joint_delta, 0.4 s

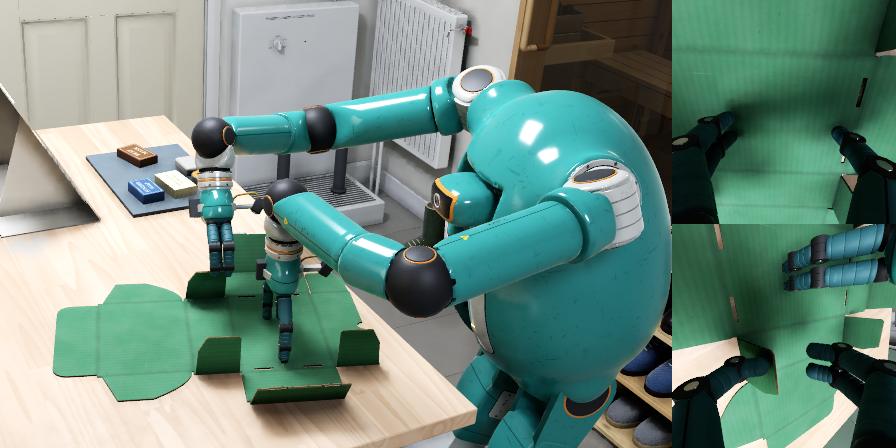R joints 72 37 -43 77 86 -84 -41, 544 -48 64, 0 48 -88, 5 88 48, 35, tips 0 -23 126, 12 30 131, -12 29 131. L joints 84 39 -69 94 82 -89 -22, 461 61 18, 0 -1 -100, 5 100 -1, 106, tips 0 62 145, 12 -62 147, -12 -61 147. Torso joints 477. Base. Camera 762 1395 900, -25 -86 -44, -97 24 7

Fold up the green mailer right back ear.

R512428470429471526497508t500492504i500500500m500500500 L494495493492494506497485t500496501i500503501m500503501 B500500500
